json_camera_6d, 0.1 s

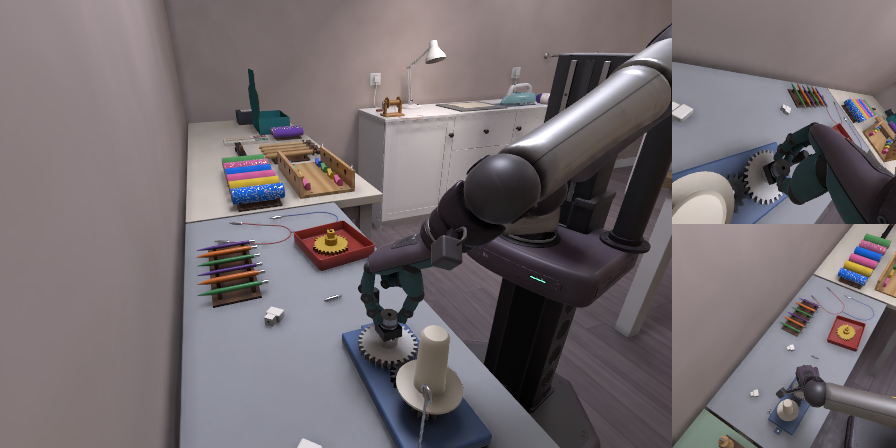R 77 131 538, 1 90 43, -87 -21 46, 15, tips 7 31 123, 26 59 125, 7 64 126, -10 43 56, -22 42 51. Camera 435, -1 -90 -43
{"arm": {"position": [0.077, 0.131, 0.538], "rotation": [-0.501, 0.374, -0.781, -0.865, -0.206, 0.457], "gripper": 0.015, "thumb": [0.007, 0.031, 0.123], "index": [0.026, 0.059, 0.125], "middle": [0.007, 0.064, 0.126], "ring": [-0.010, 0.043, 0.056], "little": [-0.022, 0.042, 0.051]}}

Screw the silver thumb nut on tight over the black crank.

{"arm": {"position": [0.078, 0.129, 0.540], "rotation": [-0.607, 0.350, -0.714, -0.795, -0.254, 0.551], "gripper": 0.001, "thumb": [0.022, 0.054, 0.115], "index": [0.022, 0.049, 0.121], "middle": [0.005, 0.050, 0.120], "ring": [-0.010, 0.043, 0.056], "little": [-0.021, 0.042, 0.051]}}
